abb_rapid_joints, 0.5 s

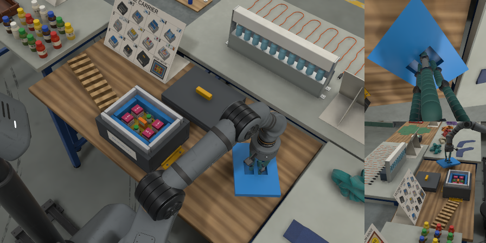R joints -23 34 64 76 -12 45 -61, 650 -17 72, 1 0 -100, 64 -77 1, 26. Torso joints 816. Base. Camera -89 -248 1345, 45 38 -81, 65 -76 2
MoveAbsJ [-23.5,33.5,64.3,76.4,-11.8,44.7,-61.0], vmax, fine, tool0;
g_MoveTo 25.8;
Set_torso [815.8];
Set_base [0.0,0.0,0.0];

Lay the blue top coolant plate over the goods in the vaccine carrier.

MoveAbsJ [-29.5,42.9,44.5,102.4,-9.7,38.4,-90.7], vmax, fine, tool0;
g_MoveTo 14.1;
Set_torso [814.4];
